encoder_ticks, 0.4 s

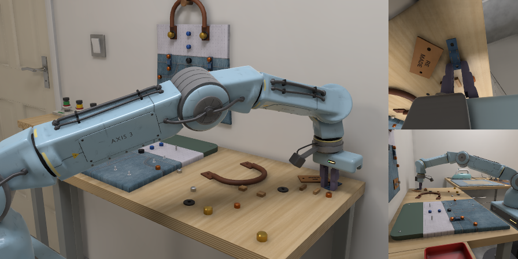R joints 34 67 17 39 -38 83 -37, 700 -348 13, 10 -2 -99, -18 -98 0, 14. Torso joints 461. Camera -172 -667 393, 74 62 -27, 64 -77 -1
2434,2808,2237,2491,1612,2991,1623,14,461

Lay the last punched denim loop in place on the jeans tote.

2429,2750,2235,2541,1617,3002,1634,0,461
